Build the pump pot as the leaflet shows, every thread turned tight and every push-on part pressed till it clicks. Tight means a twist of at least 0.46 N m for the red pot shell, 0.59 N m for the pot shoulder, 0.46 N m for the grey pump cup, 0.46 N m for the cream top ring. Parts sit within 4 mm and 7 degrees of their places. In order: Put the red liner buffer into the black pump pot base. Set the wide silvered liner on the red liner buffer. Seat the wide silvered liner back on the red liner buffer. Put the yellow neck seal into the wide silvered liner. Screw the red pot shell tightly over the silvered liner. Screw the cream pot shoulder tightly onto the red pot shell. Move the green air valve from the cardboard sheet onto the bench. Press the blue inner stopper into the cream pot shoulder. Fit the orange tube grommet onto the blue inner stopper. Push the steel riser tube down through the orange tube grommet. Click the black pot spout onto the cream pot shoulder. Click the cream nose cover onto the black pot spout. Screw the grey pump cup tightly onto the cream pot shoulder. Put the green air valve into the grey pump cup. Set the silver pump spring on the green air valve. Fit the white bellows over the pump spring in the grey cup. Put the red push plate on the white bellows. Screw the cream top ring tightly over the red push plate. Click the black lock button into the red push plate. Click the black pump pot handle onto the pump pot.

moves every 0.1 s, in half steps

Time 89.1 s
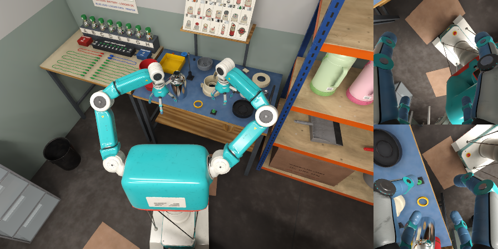C555 R527740462500600500401500490070t500458623i542500623m500541623r458500623e571712409 L448738458501600501600499496126t500573623i573500623m500427623r427500623e382704436

R501500504500502500500 B498459548
R503502507 B498459567
B496461575
B498460583
B499458585
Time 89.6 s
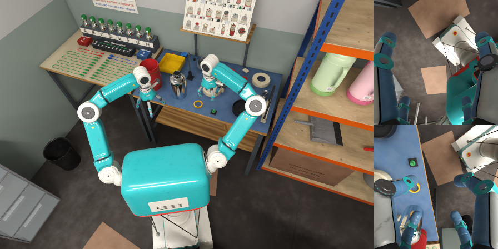C555 R508740471500600500403500474070t500458623i542500623m500541623r458500623e562712425 L431739454501600500599499513126t500573623i573500623m500427623r427500623e371704422

B499456581
R501498504 B500454579
B500452579
B500450571
B500448563
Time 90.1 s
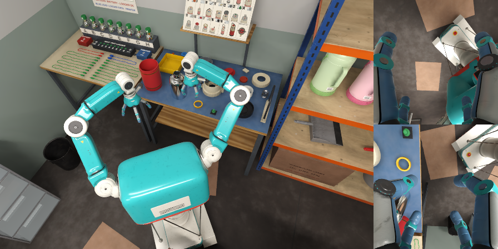C555 R485740476500600500410500457070t500458623i542500623m500541623r458500623e546712442 L413739445500600500595500531126t500573623i573500623m500427623r427500623e360705403

B500446557
R501500504 B500444550
L500498500 B501442537
B500441532
B500440528
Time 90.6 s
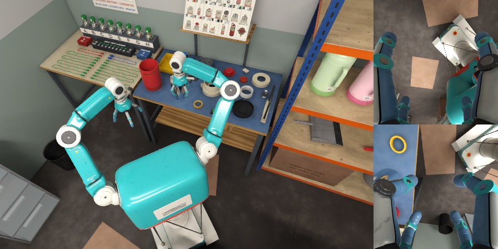C555 R471740478500600500415500447070t500458623i542500623m500541623r458500623e534712450 L402739439500600500591500542126t500573623i573500623m500427623r427500623e354704389

R498496498 L498496500 B501439516
R506498501
hold
hold
hold
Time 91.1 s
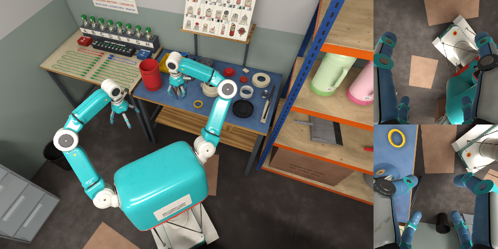C555 R468740478500600500417500444070t500458623i542500623m500541623r458500623e531712452 L400739437500600500590499544126t500573623i573500623m500427623r427500623e353704385

hold
hold
hold
hold
B500500500
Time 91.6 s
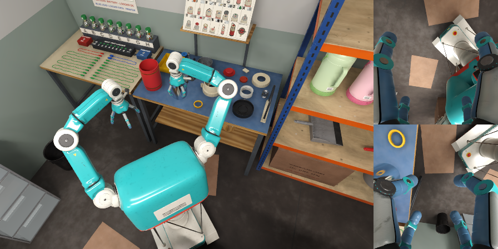C555 R468740477500600500417500445070t500458623i542500623m500541623r458500623e532712452 L400739437500600500590499544126t500573623i573500623m500427623r427500623e353704385

B503500501
B510500501
B521500501
B531501509
B539502509
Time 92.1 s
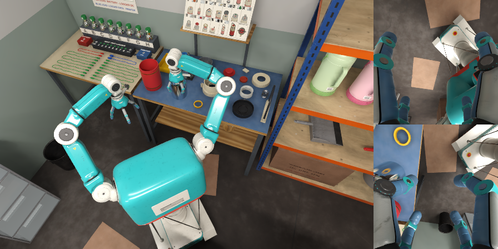C555 R466740486500600500416500446070t500458623i542500623m500541623r458500623e529712458 L397739447500600500590500543126t500573623i573500623m500427623r427500623e350705394

B546502509
B552502509
B558503509
B563503509
B566503508
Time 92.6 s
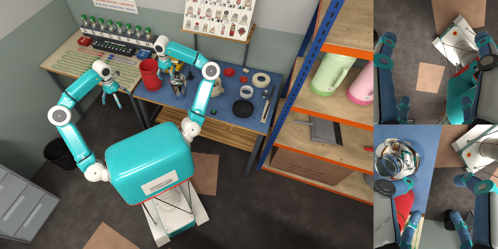C555 R448739513501600501416501445070t500458623i542500623m500542623r458500623e516712485 L380738473502600501590498543126t500573623i573500623m500427623r427500623e338705421

B569504507
B570504503
B568504496
B564503493
B560503492
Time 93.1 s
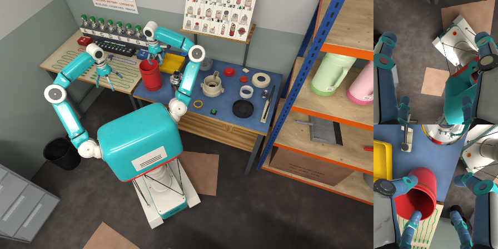C555 R433740548500600500417500444070t500458623i542500623m500542623r458500623e501714520 L365739507501600500589500545126t500573623i573500623m500427623r427500623e324704452

B554503492
B547502492
B540502491
B531502490
B522502489
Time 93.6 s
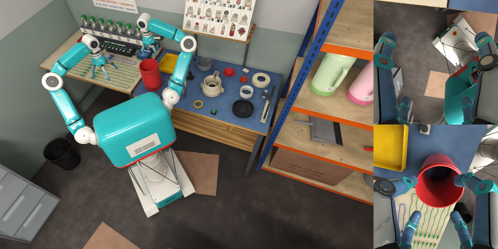C555 R422740568500600500418500443070t500458623i542500623m500542623r458500623e490714542 L355739526501600500589499546126t500573623i573500623m500427623r427500623e313704473

B512502489
hold
hold
hold
hold
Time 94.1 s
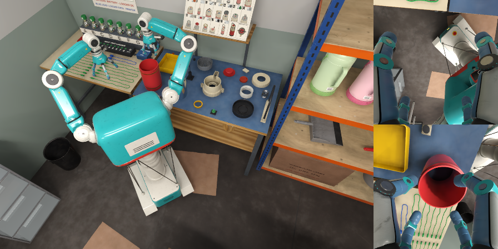C555 R424740569500600500417500445070t500458623i542500623m500542623r458500623e490714543 L356739528500600500590499544126t500573623i573500623m500427623r427500623e312704477

hold
hold
hold
hold
B500500499
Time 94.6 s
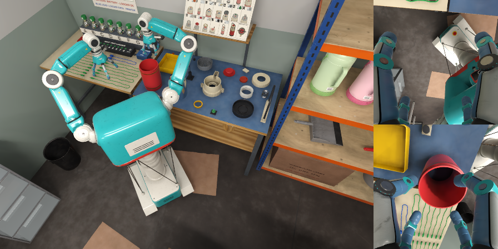C555 R424740569500600500417500445070t500458623i542500623m500542623r458500623e490714543 L356739528500600500590499544126t500573623i573500623m500427623r427500623e312704477

B500500494
B500500485
B501500474
R507502497 L506500499 B501499463
B501498452
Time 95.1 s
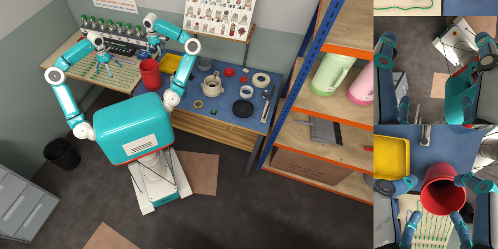C555 R434740566500600500412500453070t500458623i542500623m500542623r458500623e496714536 L362739532501600500593499536126t500573623i573500623m500427623r427500623e313704484

B502496444
R504500501 B502495437
L504500503 B503492431
R504502499 B503490427
B503488428
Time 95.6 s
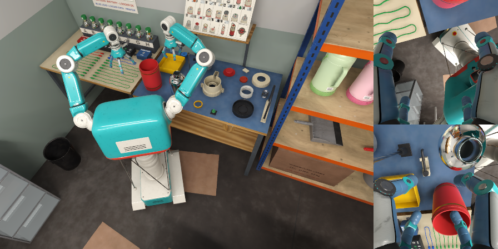C555 R461740555500600500403500477070t500458623i542500623m500542623r458500623e513714510 L383739540500600500599500510126t500573623i573500623m500427623r427500623e323704506

B503485429
B502482432
B501479438
R502502500 B500477439
B500474443
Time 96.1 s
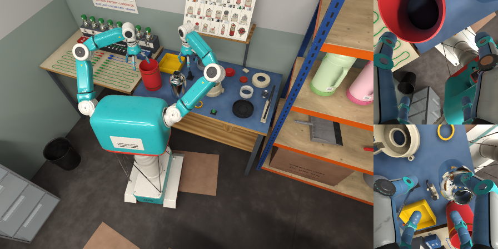C555 R485740537500600500400500505070t500458623i542500623m500542623r458500623e523714479 L406739544500600500598500482126t500573623i573500623m500427623r427500623e339704528

B500472451
B499470459
B499467471
B498466478
B497464492
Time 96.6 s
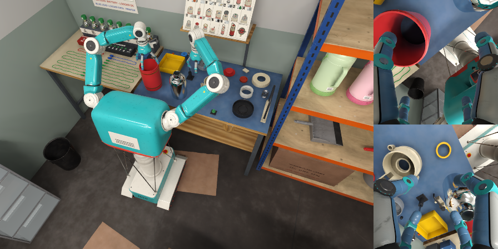C555 R497740525500600500402500520070t500458623i542500623m500542623r458500623e525714460 L420739545500600500595500467126t500573623i573500623m500427623r427500623e353704540

R500502502 B496463500
hold
hold
hold
hold
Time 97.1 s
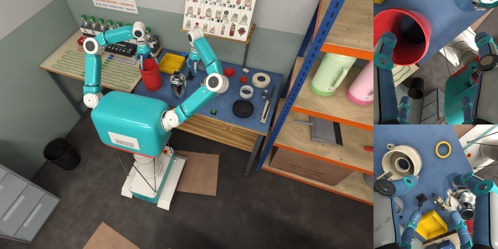C555 R496739525500600500402500520070t500458623i542500623m500542623r458500623e525714461 L419739545501600500595499468126t500573623i573500623m500427623r427500623e352704540

hold
hold
hold
B500500503
B500500512
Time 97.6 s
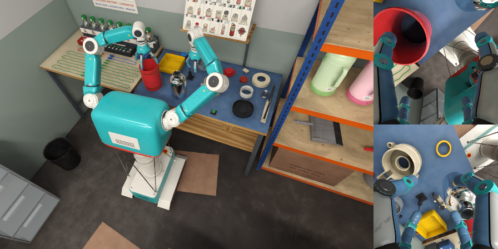C555 R495740527500600500402500518070t500458623i542500623m500542623r458500623e525714462 L418738545501600500595499469126t500573623i573500623m500427623r427500623e352704540

B498500522
B498501538
R499500496 L499498494 B498502552
B498503564
B499505571
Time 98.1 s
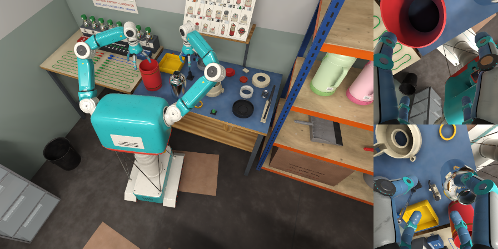C555 R483740542500600500400500502070t500458623i542500623m500542623r458500623e523714480 L404739547500600500599499486126t500573623i573500623m500427623r427500623e341704532

B500507573
B500510572
R500502500 L502500500 B500512571
B501515565
B501517556
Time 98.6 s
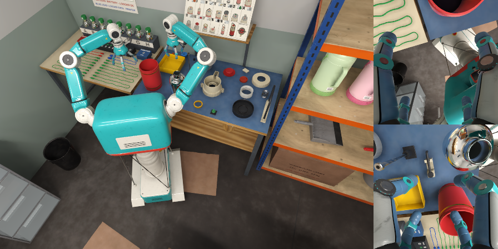C555 R459740561500600500403500476070t500458623i542500623m500542623r458500623e515714512 L382739545501600500599499511126t500573623i573500623m500427623r427500623e325704514

B501519545
R506502499 B502521536
R504502499 B503523522
hold
R507502497 L506500501
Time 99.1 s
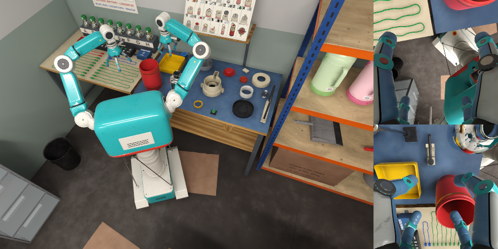C555 R450740567500600500406500467070t500458623i542500623m500542623r458500623e508714526 L374739544501600500598499521126t500573623i573500623m500427623r427500623e319704506

hold
hold
hold
hold
hold
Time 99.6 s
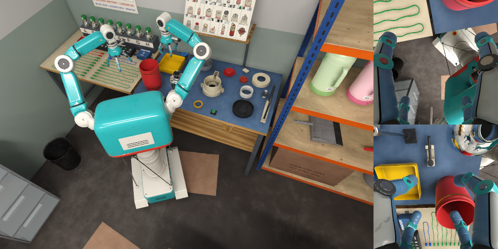C555 R451740566500600500405500467070t500458623i542500623m500542623r458500623e509714525 L375739544500600500598499520126t500573623i573500623m500427623r427500623e320704506

hold
R531504498502500500500 B500500500
R562506495504498499500 L504500499
R591506490513496496500
R609510495520496493500
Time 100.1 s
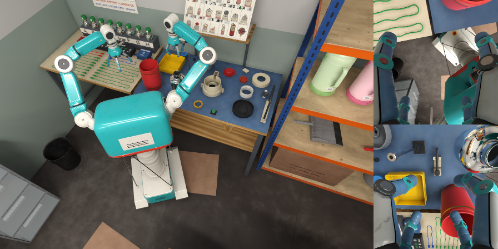C555 R466741565502600507406504466070t500458623i542500623m500542623r458500623e517718520 L375739544501600500598499520126t500573623i573500623m500427623r427500623e320704506

R619512495524496492500 L502502502
R623510492530494493500
R624510490529494499500
R625512492526496505500
R628514491521496510500
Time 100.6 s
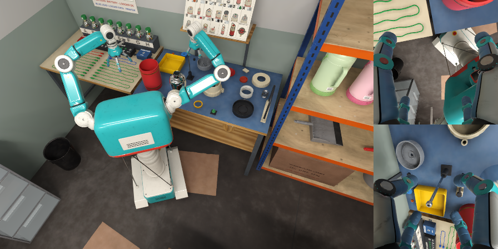C555 R499743565501595531408513464070t500458623i542500623m500542623r458500623e536739506 L375739544501600500598499520126t500573623i573500623m500427623r427500623e320704506

R626518488516494515500e530560445
R624522488511494518500
R625526486505494519500
R621532483501492518500e507514448
R618540479496494513500e501492447
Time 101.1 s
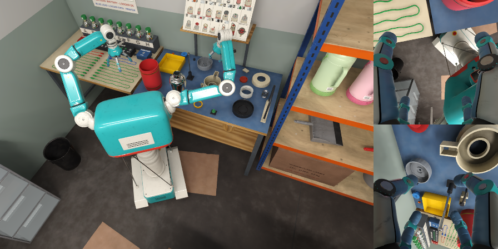C555 R532750561483592537409499459070t500458623i542500623m500542623r458500623e542752489 L375739544501600500598499520126t500573623i573500623m500427623r427500623e320704506

R612546476492496509500e498482457
R608552475489496504500e495480471
R605560472486496499500e494476479
R601566470485496495500e494482487
R597572469481496491500
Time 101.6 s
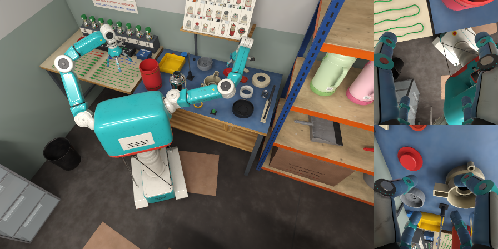C555 R560765553481595525410494457070t500458623i542500623m500542623r458500623e541747483 L375739544501600500598499520126t500573623i573500623m500427623r427500623e320704506

R595576471480498488500
R593580470478498486500
R589582469479498484500
R580580476479498482500
R568576486481498484500
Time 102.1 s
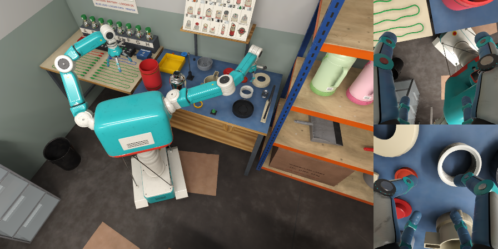C555 R583786545496600505410498456070t500458623i542500623m500542623r458500623e541746489 L375739544501600500598499520126t500573623i573500623m500427623r427500623e320704506

R542562506486498489500
R517548530493500493500
R499538549
R491534559500500500500
R488534565
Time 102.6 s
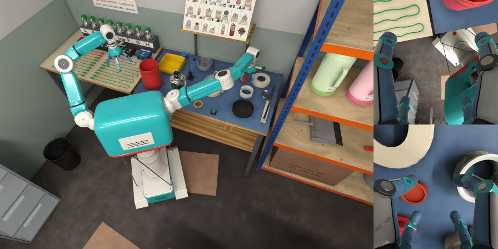C555 R584797556500600500410500455070t500458623i542500623m500542623r458500623e539747500 L375739544501600500598499520126t500573623i573500623m500427623r427500623e320704506

R488534565
R490530557
R494524546
R499516526
hold
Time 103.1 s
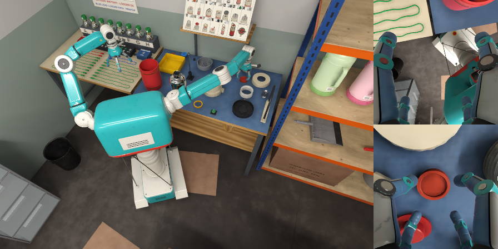C555 R581803567500600500410500455070t500458623i542500623m500542623r458500623e537749512 L375739544501600500598499520126t500573623i573500623m500427623r427500623e320704506

hold
hold
hold
hold
R508506503
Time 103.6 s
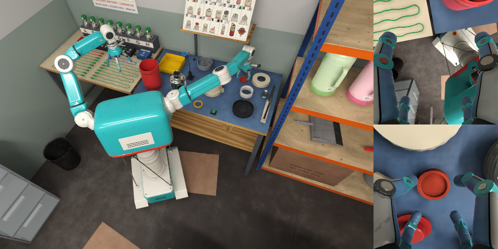C555 R581802567500600500410501455070t500458623i542500623m500542623r458500623e537749512 L375739544501600500598499520126t500573623i573500623m500427623r427500623e320704506

hold
hold
R508506501
hold
R508508503500498502500
